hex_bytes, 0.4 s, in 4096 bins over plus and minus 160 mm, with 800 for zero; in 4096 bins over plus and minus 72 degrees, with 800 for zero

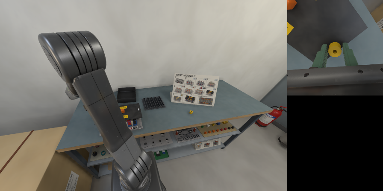R -328 527 464, -1 100 1, -44 0 -90, 32. Base. Head -11 38. Camera 684, 0 62 79, 100 0 0

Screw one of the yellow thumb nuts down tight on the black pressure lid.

7FF8037FF7FC80C375B5A800800800800800
